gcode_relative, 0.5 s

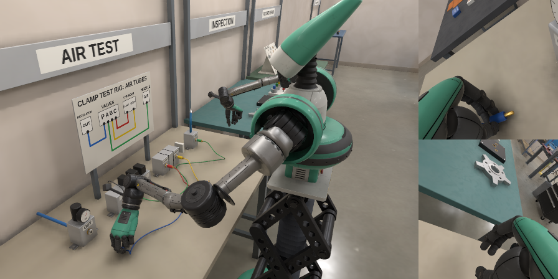R 441 -501 121, 1 -1 -100, -26 -97 1, 24, tips 15 27 124, 24 67 126, 7 66 125, -10 41 66, -22 39 59. L 459 431 16, 1 0 -100, 19 -98 1, 4, tips 15 -36 125, 24 -57 127, 7 -52 125, -10 -42 56, -22 -42 51. Base. Camera -124 1016 798, 38 -82 -44, -90 -43 1

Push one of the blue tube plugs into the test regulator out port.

T1 G91 G1 X0.0 Y0.0 Z0.0 A0.0 B0.0 C0.0 S24.4
T2 G91 G1 X1.2 Y1.5 Z4.2 A0.2 B-0.4 C0.1 S0.0
